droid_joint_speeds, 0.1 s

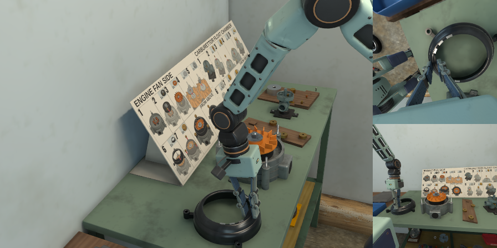R joints -38 43 -25 114 31 41 80, 397 129 64, -19 0 -98, 98 1 -19, 16. Torso joints 411. Base. Camera 139 925 807, 41 -76 -50, -90 -44 -6

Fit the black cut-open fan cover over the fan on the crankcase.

[-0.03, -0.06, -0.03, 0.01, -0.04, 0.05, 0.03, 1.00, 0.000, 0.000, 0.000, 0.00]
